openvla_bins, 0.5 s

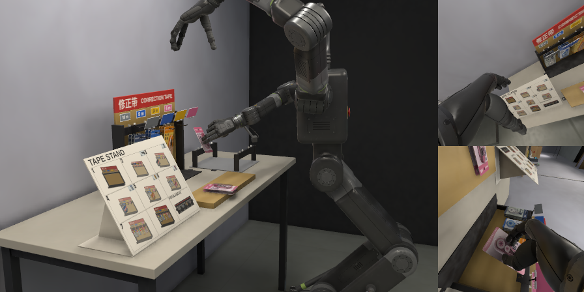R -53 -25 2035, -79 44 43, -44 8 -89, 26, tips 15 22 124, 23 65 125, 7 62 125, -10 43 56, -22 42 51. L -74 -304 1421, 1 98 20, 97 4 -25, 96, tips 15 12 123, 21 -106 124, 4 -106 125, -13 -107 122, -28 -104 102. Base. Camera 542, -1 -98 -19

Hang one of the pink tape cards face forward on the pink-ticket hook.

94 119 173 152 117 185 31 128 128 128 128 128 128 128 128 128 128 128 128 128 128 128 128 128 128 128 128 128 255 128 128 128 128 128 128 128 128 128 128 128 128 128 128 128 128 128 128
